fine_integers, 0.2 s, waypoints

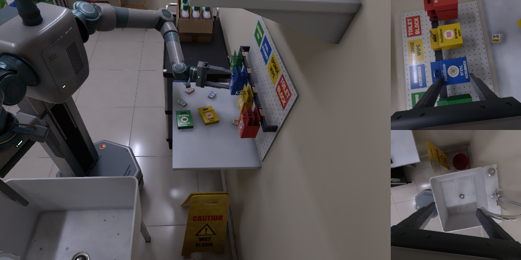R 387 -462 406, 0 0 -100, 0 -100 0, 128. L 743 346 192, 100 9 0, 0 0 -100, 83. Base. Camera 803 -638 974, -13 61 -78, 96 28 7
38664,-46194,40607,-31402,9,20,12800,74282,34568,19211,-12486,11442,-11469,8299,0,0,0

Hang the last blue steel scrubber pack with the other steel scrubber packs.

38701,-46172,40609,-31389,10,23,12800,74309,34586,19217,-12501,11454,-11457,9699,1,-2,3
